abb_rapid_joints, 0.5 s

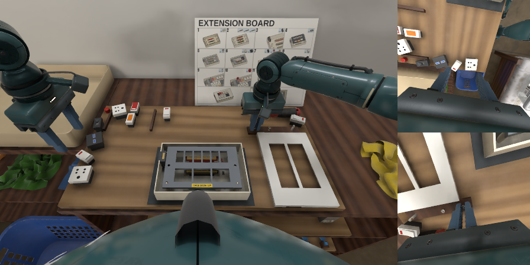R joints 79 33 -91 78 82 -81 -134, 537 -185 44, 0 -1 -100, 1 100 -1, 8. L joints 94 68 -91 116 93 -92 -48, 397 297 164, -1 0 -100, -99 11 0, 58. Torso joints 379. Base. Head 0 49. Camera 107 0 504, 66 0 -75, 0 -100 0
T_ROB_R: MoveAbsJ [78.8,32.9,-91.0,77.7,82.0,-81.5,-134.1], vmax, fine, tool0;
T_ROB_R: g_MoveTo 7.9;
T_ROB_L: MoveAbsJ [93.8,68.0,-91.1,116.4,92.8,-91.6,-47.6], vmax, fine, tool0;
T_ROB_L: g_MoveTo 58.2;
Set_torso [379.1];
Set_base [0.0,0.0,0.0];
Set_head [-0.2,48.8];

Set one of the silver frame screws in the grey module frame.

T_ROB_R: MoveAbsJ [84.4,35.0,-89.7,84.2,85.4,-86.9,-133.1], vmax, fine, tool0;
T_ROB_R: g_MoveTo 0.1;
T_ROB_L: MoveAbsJ [93.7,68.0,-91.1,116.4,92.7,-91.4,-47.6], vmax, fine, tool0;
Set_torso [380.4];
Set_head [-0.3,48.7];
